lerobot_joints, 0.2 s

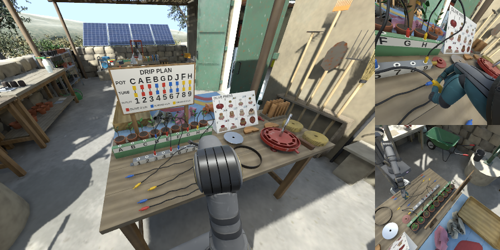R joints -18 18 -37 117 -2 10 49, 521 -141 934, 26 19 -95, 58 -81 0, 2, tips 15 28 90, 15 48 91, 5 38 53. Torso joints 522. Base. Head -20 34. Camera 23 129 1513, 78 -28 -57, -34 -94 0
{"j1.pos": -17.9, "j2.pos": 17.8, "j3.pos": -37.2, "j4.pos": 116.7, "j5.pos": -2.0, "j6.pos": 9.6, "j7.pos": 48.6, "grip.pos": 3, "thumb_x.pos": 15.0, "thumb_y.pos": 28.5, "thumb_z.pos": 89.7, "index_x.pos": 15.5, "index_y.pos": 48.3, "index_z.pos": 91.2, "middle_x.pos": 5.2, "middle_y.pos": 37.9, "middle_z.pos": 52.8, "t1.pos": 522.1, "forward.pos": 0.0, "left.pos": 0.0, "turn_left.pos": 0.0, "pan.pos": -19.8, "tilt.pos": 34.5}

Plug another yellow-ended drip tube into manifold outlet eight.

{"j1.pos": -19.2, "j2.pos": 18.8, "j3.pos": -37.1, "j4.pos": 119.1, "j5.pos": 4.6, "j6.pos": -2.0, "j7.pos": 59.3, "grip.pos": 0, "thumb_x.pos": 17.0, "thumb_y.pos": 41.5, "thumb_z.pos": 82.7, "index_x.pos": 18.4, "index_y.pos": 35.3, "index_z.pos": 83.2, "middle_x.pos": 5.2, "middle_y.pos": 37.8, "middle_z.pos": 53.1, "t1.pos": 522.1, "forward.pos": 0.1, "left.pos": -0.2, "turn_left.pos": 0.0, "pan.pos": -19.8, "tilt.pos": 34.5}
